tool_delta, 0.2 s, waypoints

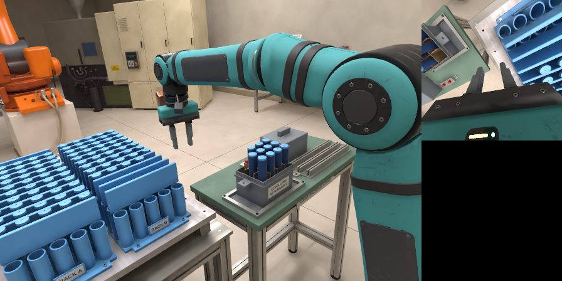R -112 333 800, 1 100 0, -92 1 -40, 36. Camera 536, -3 38 92, 100 8 0

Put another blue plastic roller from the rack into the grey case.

R477563503499499484500
